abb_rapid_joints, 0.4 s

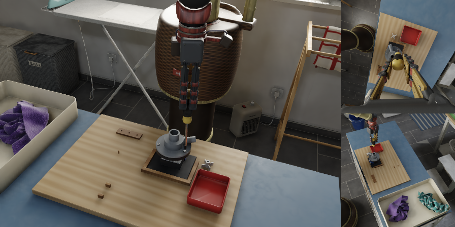R joints -19 22 26 83 1 49 83, 621 206 293, -1 2 -100, 91 42 0, 31. Torso joints 413. Camera 1292 458 759, -74 -33 -59, -44 90 4
MoveAbsJ [-18.6,21.9,26.0,82.5,1.5,49.3,82.8], vmax, fine, tool0;
g_MoveTo 30.8;
Set_torso [413.3];

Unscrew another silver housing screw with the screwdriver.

MoveAbsJ [-18.7,21.4,26.2,83.1,1.3,48.7,113.9], vmax, fine, tool0;
g_MoveTo 0.1;
